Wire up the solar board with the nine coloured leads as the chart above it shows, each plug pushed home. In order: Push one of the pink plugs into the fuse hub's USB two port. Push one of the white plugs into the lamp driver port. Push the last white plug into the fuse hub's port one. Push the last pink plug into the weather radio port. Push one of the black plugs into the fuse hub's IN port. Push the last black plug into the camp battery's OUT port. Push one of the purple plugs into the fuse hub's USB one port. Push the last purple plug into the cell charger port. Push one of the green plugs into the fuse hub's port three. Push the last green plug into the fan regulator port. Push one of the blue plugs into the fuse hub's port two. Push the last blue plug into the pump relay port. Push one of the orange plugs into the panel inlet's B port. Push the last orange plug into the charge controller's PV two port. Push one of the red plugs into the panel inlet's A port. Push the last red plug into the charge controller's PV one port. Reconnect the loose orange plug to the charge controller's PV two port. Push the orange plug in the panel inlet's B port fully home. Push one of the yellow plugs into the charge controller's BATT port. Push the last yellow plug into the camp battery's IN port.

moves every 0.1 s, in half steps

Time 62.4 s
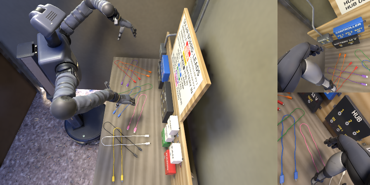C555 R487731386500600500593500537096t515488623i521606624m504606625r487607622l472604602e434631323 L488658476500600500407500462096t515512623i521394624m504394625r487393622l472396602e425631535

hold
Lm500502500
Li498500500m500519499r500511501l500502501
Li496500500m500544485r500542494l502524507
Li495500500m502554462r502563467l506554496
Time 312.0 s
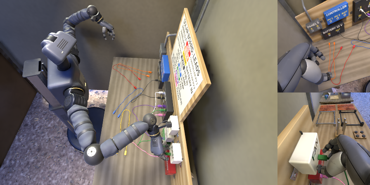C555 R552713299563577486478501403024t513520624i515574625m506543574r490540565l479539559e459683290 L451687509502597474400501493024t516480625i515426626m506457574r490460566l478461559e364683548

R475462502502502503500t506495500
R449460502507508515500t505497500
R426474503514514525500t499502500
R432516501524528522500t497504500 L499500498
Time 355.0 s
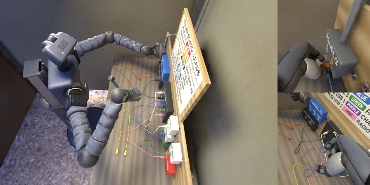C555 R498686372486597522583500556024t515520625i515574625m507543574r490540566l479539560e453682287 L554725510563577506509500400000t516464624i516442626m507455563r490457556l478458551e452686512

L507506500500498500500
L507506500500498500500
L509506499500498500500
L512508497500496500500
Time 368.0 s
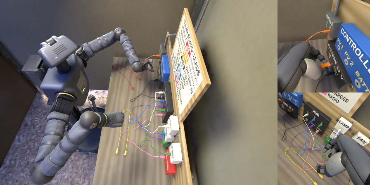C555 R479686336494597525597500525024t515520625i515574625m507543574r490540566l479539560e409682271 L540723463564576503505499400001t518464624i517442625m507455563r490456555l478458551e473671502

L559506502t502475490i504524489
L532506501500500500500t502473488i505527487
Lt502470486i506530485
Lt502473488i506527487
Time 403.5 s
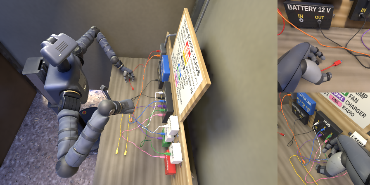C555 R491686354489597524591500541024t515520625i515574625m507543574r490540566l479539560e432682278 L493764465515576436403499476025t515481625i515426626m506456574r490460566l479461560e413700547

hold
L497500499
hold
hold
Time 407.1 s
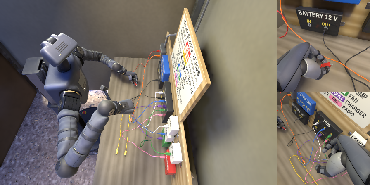C555 R491686354489597524591500541024t515520625i515574625m507543574r490540566l479539560e432682278 L507756455535581453421499439000t516463624i517441626m507456565r490460557l479459552e420748522

L548418552500438500500t503468485i506532483e602414514
L550416555498434497500m500499498r499499499l500499499e592432490
L551418553498434497500r499498499e587446472
L553420552498434497500e585438466
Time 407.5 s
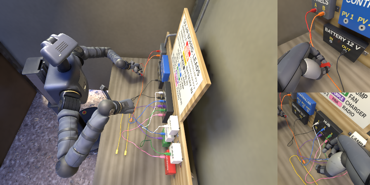C555 R491686354489597524591500541024t515520625i515574625m507543574r490540566l479539560e432682278 L518739468556579474459499409000t516463624i516441626m507455563r490458556l478458551e440733521

L555422548499434498500e584422467
L566430543501440497500e581392471
L578442540501446497500t503472487i506529486r500499500e572370475
L588464529501460497500t503470486i506531485e555384471
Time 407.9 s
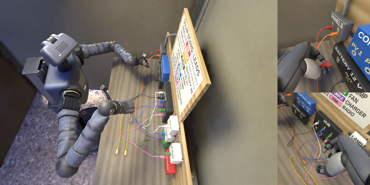C555 R491686354489597524591500541024t515520625i515574625m507543574r490540566l479539560e432682278 L534725478563577500500499400000t516463624i516441626m507455563r490457556l478458551e457711516

L589484516501478497500t504469485i507532483e543414463
L576500507500490500500e531446463
L559506502e519466474
L532508498e511484483
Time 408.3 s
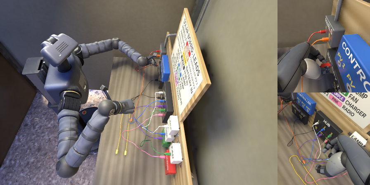C555 R491686354489597524591500541024t515520625i515574625m507543574r490540566l479539560e432682278 L549725480563577505508500400000t516463624i516441626m507455563r490457556l478458551e464697508

hold
Lt503471487i506529486
L497502499499502498500t502479492i504522491r500499499l500500499
Lt501485495i503516494m500500499
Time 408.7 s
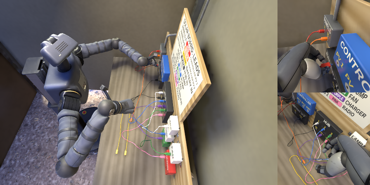C555 R491686354489597524591500541024t515520625i515574625m507543574r490540566l479539560e432682278 L549725479564577504507499400001t516464624i516441626m507455563r490457556l478458551e464697508

hold
hold
Lm500500501
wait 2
L506496498501500502500t501483494i502517494r500501500l501500501
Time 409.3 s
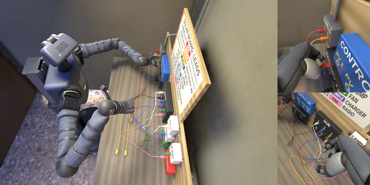C555 R491686354489597524591500541024t515520625i515574625m507543574r490540566l479539560e432682278 L549725479564577504507499400001t516464625i516441626m507455563r490456555l478458550e464697508

L516488499502500506500e509482485
L518486498500500507500e509474485
L513494498e506476491
L509498499e503484493
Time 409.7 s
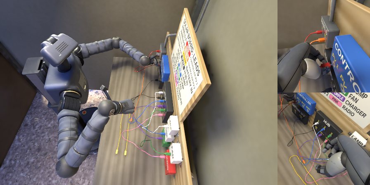C555 R491686354489597524591500541024t515520625i515574625m507543574r490540566l479539560e432682278 L552724479561579504507500400001t516464625i516441626m507455563r490457556l478458551e466693505

L506498501e501486497
L504500499e501486497
L506502498e505486492
L507502500500498500500
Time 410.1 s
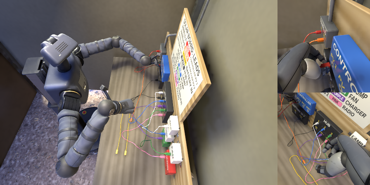C555 R491686354489597524591500541024t515520625i515574625m507543574r490540566l479539560e432682278 L553724479561579504507500400001t515464624i515441626m507455563r490457556l478458551e466690504

Lt503482493i503520492
Lt504478491i504523490
Lt505475490i505526488
Lt505471487i505530485
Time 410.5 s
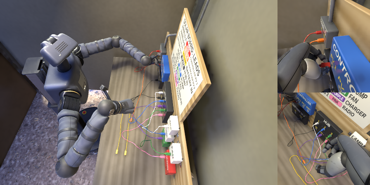C555 R491686354489597524591500541024t515520625i515574625m507543574r490540566l479539560e432682278 L553723479561579505508500400000t515463624i520441626m507455563r490457556l478458551e466689504

Lt506469485i502534482
Lt507466483i506535481
hold
L502502499t507466483
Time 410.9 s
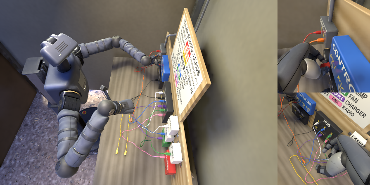C555 R491686354489597524591500541024t515520625i515574625m507543574r490540566l479539560e432682278 L553723479561579505508500400000t515463624i516441626m507455563r490457556l478458551e466689504

Li507534482
hold
L505504497e505490492
L505504497500498500500e505486490
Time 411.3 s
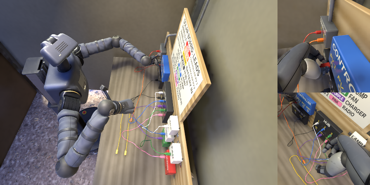C555 R491686354489597524591500541024t515520625i515574625m507543574r490540566l479539560e432682278 L553724479561579505508500400000t515463624i516441626m507455563r490457556l478458551e466689503

L505504497e503488493
L508504497
L508504497500498500500
L508506497
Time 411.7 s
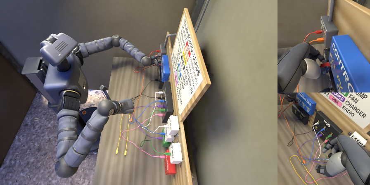C555 R490686354489597524591500541024t515520625i515574625m507543574r490540566l479539560e432682278 L553724478561579506510500400000t516463624i516441626m507455563r490457556l478458551e467687502

L509506496500498500500
L511506495500496500500
L513508494500496500500
L517508494500496500500
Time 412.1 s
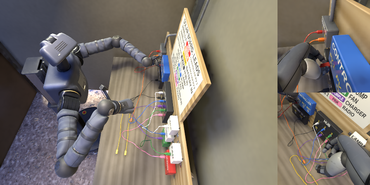C555 R490686354490597524591500541024t515520625i515574625m507543574r490540566l479539560e432682278 L554724478561579508512500401000t515463624i516441626m507455563r490457556l478458551e468687500

L519508492500496500500
L520508494498494501500
L522506493498496501500t505467483i507535481
L524506494500496500500
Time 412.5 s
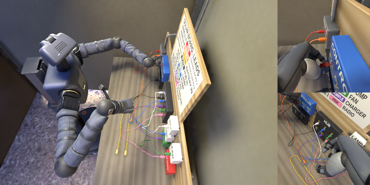C555 R490686354490597524591500541024t515520625i515574625m507543574r490540566l479539560e432682278 L554724478560579510517500402000t514462624i515440626m507455563r490457556l478458551e469687497

L524506494
L519506492499500498500
L515506493t509470486
hold
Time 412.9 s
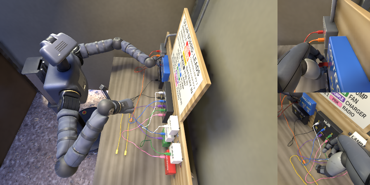C555 R490686354490597524591500541024t515520625i515574625m507543574r490540566l479539560e432682278 L556723478560579512520500402000t510459622i516438626m507455563r490457556l478458551e470687495

L513508491
Lt511471486
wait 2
L510508493
L507506496
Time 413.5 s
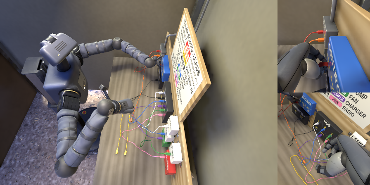C555 R490686354490597524591500541024t515520625i515574625m507543574r490540566l479539560e432682278 L556723478560579512520500402000t510459623i516438626m507455563r490457556l478458551e470687495

L502506496
L499504498t512471485
L499504498
L499504498
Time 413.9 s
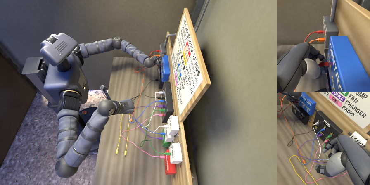C555 R491686354489597524591500541024t515520625i515574625m507543574r490540566l479539560e432682278 L556724478560579512519500402000t512460623i516438626m507455563r490457556l478458551e469687496

hold
R501500502
Lt510472486i506536482
Lt505486495i502518494
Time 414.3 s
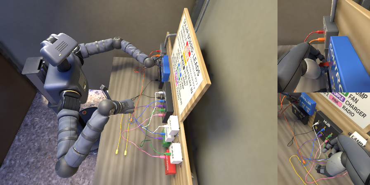C555 R491686354489597524591500541024t515520625i515574625m507543574r490540566l479539560e432682278 L556724478560579511519500402000t513460623i516438626m507455563r490457556l478458551e469687497

Lt499500500i500499500
Lt500501500i500498500
Lt501503500i500498500
Lt501504500i500498500
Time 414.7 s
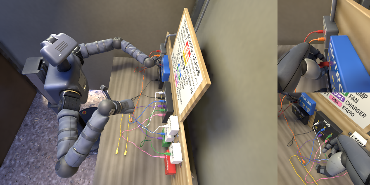C555 R491686354489597524591500541024t515520625i515574625m507543574r490540566l479539560e432682278 L556724478560579511519500402002t512462623i516435627m507455563r490457556l478458551e469687497

Lt501511500i499494499m500501503r500502502l500501502
Lt501516500i499488498m500501506r500501504l501502503
R499500498 Lt502514501i499492499m500500506r500503505l501502506
Li500497500m500500506r500501506l500501504
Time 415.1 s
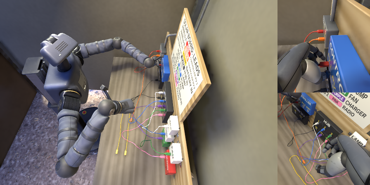C555 R491686354489597524591500541024t515520625i515574625m507543574r490540566l479539560e432682278 L556724478560579511519500402020t513476623i515425625m507456568r490459560l479460555e469687497

L502500499t503506501i500501500m500501505
Lt503505501r500499503l500500502
Lt504505501m499500502r500500502
L493486500t504506501r500500502e498482504
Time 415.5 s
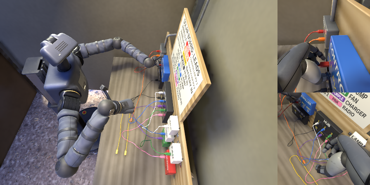C555 R491686354489597524591500541024t515520625i515574625m507543574r490540566l479539560e432682278 L555724478560579511519500402022t512478624i516426625m506457573r490460564l478460558e469687497

L478464500t505506501m500500501l500500501e493460512
L449444502501500504500r500500501e482446528
L417434504498500508500t500499500e468422542
L395430504498500511500t498497499l501501501e455398541
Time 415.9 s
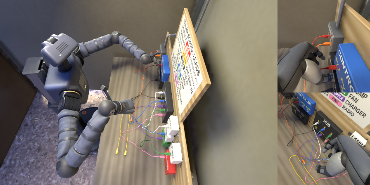C555 R491686354489597524591500541024t515520625i515574625m507543574r490540566l479539560e432682278 L546714478558580511518500402027t517484625i516426625m506457574r490460566l478460559e465676503

L386428505497498514500e445398540
L385438499498508516500t499498500e444430546
L389454491499522513500e443458556
L416486481498540508500
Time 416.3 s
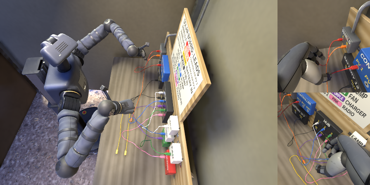C555 R491686354489597524591500541024t515520625i515574625m507543574r490540566l479539560e432682278 L521701477553585506511500401024t515481625i516426625m506457574r490460566l479461560e453660513

L454524470498556504500
L483550463500564500500
L495558460499568498500
L499558458498568497500
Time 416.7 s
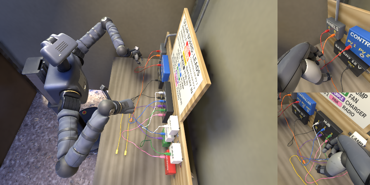C555 R491686354489597524591500541024t515520625i515574625m507543574r490540566l479539560e432682278 L515709468549585482467500406024t515480625i516426625m506457574r490460566l479461560e446664524

L498558461497568495500
L498558461495568496500
L498558461495568496500
L500558460495570496500
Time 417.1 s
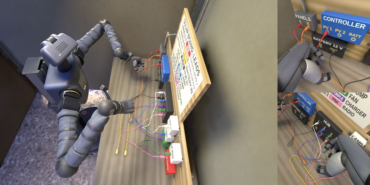C555 R491686354489597524591500541024t515520625i515574625m507543574r490540566l479539560e432682278 L515721459537583458426499433024t515480625i516426625m506457574r490460566l479461560e440675533

L502558458494570499500e476536525
L503556457494568499500e489526512
L502558456494568499500e499520506
L503554460493562500500
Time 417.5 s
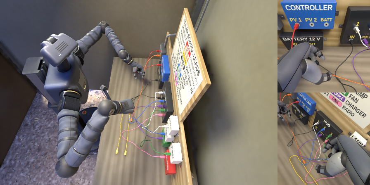C555 R491686354489597524591500541024t515520625i515574625m507543574r490540566l479539560e432682278 L514734449511582443402498478024t515480625i516426625m506457574r490460566l479461560e438681536

L503548465493554500500
L505544463494550499500
L507554452494546499500
L507570438493540500500
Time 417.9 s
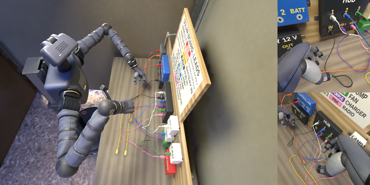C555 R491686354489597524591500541024t515520625i515574625m507543574r490540566l479539560e432682278 L514744440489579440401498516024t515480625i516426625m506457574r490460566l479461560e445683531

L505580430493528500500
L504576433493516500500
L503562443496506501500e538536459
L502548456e531514463
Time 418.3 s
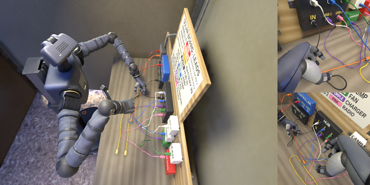C555 R491686354489597524591500541024t515520625i515574625m507543574r490540566l479539560e432682278 L514760426479576438405498531024t515480625i516426625m506457574r490460566l479461560e455695522

L502528475497498499500e520506475
hold
L498502501500500500500
hold
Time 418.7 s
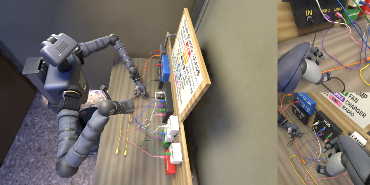C555 R491686354489597524591500541024t515520625i515574625m507543574r490540566l479539560e432682278 L514764422479575437405499530024t515480625i516426625m506457574r490460566l479461560e457696518

L500500500
L496510486
L492522469e516504477
L487532458500502500500e515526476
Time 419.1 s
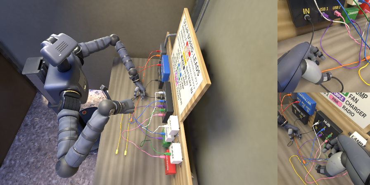C555 R491686354489597524591500541024t515520625i515574625m507543574r490540566l479539560e432682278 L513766419479575438405499530024t515480625i516426625m506457574r490460566l479461560e459696516

L485536459
L490536470
L496532486
L498520494
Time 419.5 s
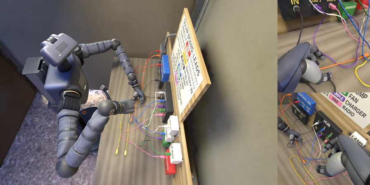C555 R491686354489597524591500541024t515520625i515574625m507543574r490540566l479539560e432682278 L511773413479575438405499531024t515480625i516426625m506457574r490460566l479461560e460704512

L499508498
Li499500500
hold
Lt498497499i499501500
Lt499494499i500504500
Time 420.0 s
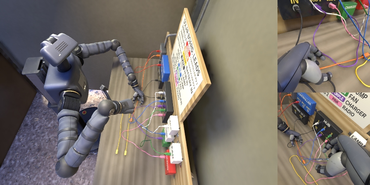C555 R491686354489597524591500541024t515520625i515574625m507543574r490540566l479539560e432682278 L511773412479575437405499531023t516479624i515427625m506457574r490460566l479461560e460705512

Lt499495500
Lt499496500
Lt499497500i499504500
Lt499496500i499504500
Lt499496500i499505500
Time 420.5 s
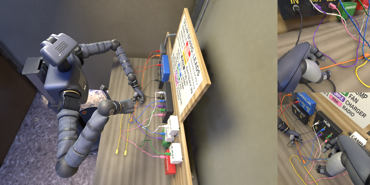C555 R491686354489597524591500541024t515520625i515574625m507543574r490540566l479539560e432682278 L512773412479575437405500531016t516474624i515429626m506457574r490460566l479461560e460705512

Lt500496500i500505500
Lt499496500i500506500
Lt499496500i500507500
Lt499496500i500508499
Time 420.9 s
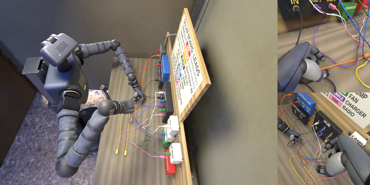C555 R491686354489597524591500541024t515520625i515574625m507543574r490540566l479539560e432682278 L512773412480575437405500531010t516470624i515432626m506457574r490460566l479461560e460705512

Lt499496500i500508499
Lt499496500i500508499
Lt499496500
Lt499495500i500505500
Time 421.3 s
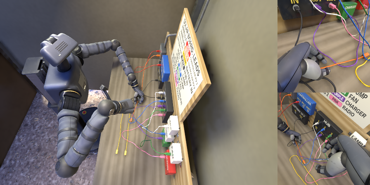C555 R491686354489597524591500541024t515520625i515574625m507543574r490540566l479539560e432682278 L511773412479575437405499531003t516466625i516440625m506457574r490460566l479461560e460705512

Lt499494499i501505500
Lt499494499i501505500
Lt499495500i501506500
Lt498496500i500506499
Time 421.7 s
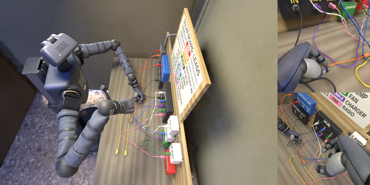C555 R491686354489597524591500541024t515520625i515574625m507543574r490540566l479539560e432682278 L512773412479575437405499531000t517460625i517445626m506457574r490460566l479461560e460705512

Lt498495500i500507499
Lt498494499i501507498
hold
Lt499496498i501505498
Lt499492497i501509497m500500498r500500498l500499498
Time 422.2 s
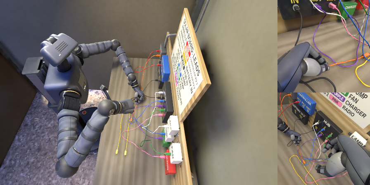C555 R491686354489597524591500541024t515520625i515574625m507543574r490540566l479539560e432682278 L511773412479575438405499531000t517459625i517449626m506457574r490460566l479461560e460705512

Lt499487495i502513495m500500497r500500497l500500497
Lt499485495i502514495m500500497r500500497l501500497
Lt499484495m500500497r500500497l501500497
Lm500500497r500500497
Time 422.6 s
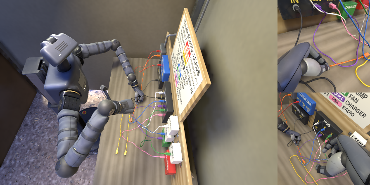C555 R491686354489597524591500541024t515520625i515574625m507543574r490540566l479539560e432682278 L511773412479575438405499531000t517459625i517449625m506457570r490460562l479461556e460705512

Lm500500497r500500497l500500498
Lm500500497r500500497l500500498
Lm500500497l500500498
Lm500500497r500499497l500499498
L499496498502502499500m500500497
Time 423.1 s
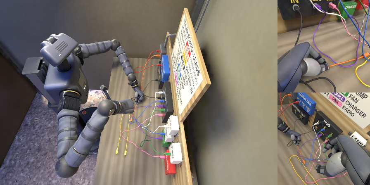C555 R491686354489597524591500541024t515520625i515574625m507543574r490540566l479539560e432682278 L511773412479575438405499531000t517458625i517449626m506457566r491460558l479460553e460705512

L497480499m500499498l500499499
L497462499t499487495i502513495m500499498r499499499l500499499
L498452504t500488496i502511496m500499499l500499499
L486456526500498500500t500486496i502512496m500499499r499499499l500499499
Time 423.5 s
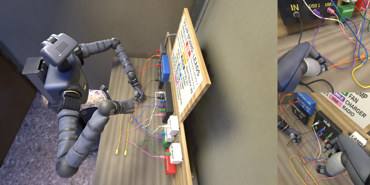C555 R491686354489597524591500541024t515520625i515574625m507543574r490540566l479539560e432682278 L511767412479576438405499532000t516458625i517449626m506455563r490459557l478459551e460701514

L472464556500496500500t500485495i502514495r500498499
L461470576500492500500t500493497i501506498m500500502r500499501l500500501
L457472581500490500500t500497498i501502499m500501505r500501504l501501504
L454480580500488500500t500492497i501506498m500501506r500502506l501502505
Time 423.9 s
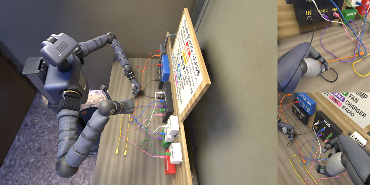C555 R491686354489597524591500541024t515520625i515574625m507543574r490540566l479539560e432682278 L504760427483576437403499526000t515459625i517448626m506455565r490458558l478459552e448698528

L456484579500486500500m500501503r500501502l501501502
L455490582498484501500t500493498
L454494583498480501500t500494498i501506498e406498557
L454498583500478500500t500495498r500499500
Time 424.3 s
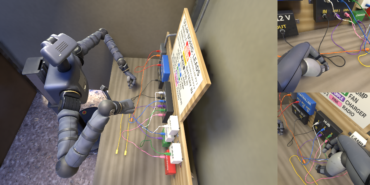C555 R491686354489597524591500541024t515520625i515574625m507543574r490540566l479539560e432682278 L494757444491576435401500513000t515458625i516448626m506456568r490459560l479460555e429699541

L455498582501476502500i501505498r500500501
L455500582501476502500
L454500583500476500500
L454500583500476500500t500495498
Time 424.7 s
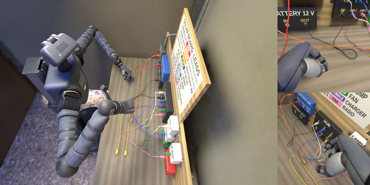C555 R491686354489597524591500541024t515520625i515574625m507543574r490540566l479539560e432682278 L485757462503576435400500495000t515459625i517447626m506456568r490459561l479460555e406699549

L454500580500476500500
L465510563500482500500
L477524541500488500500
L488534522i501504499
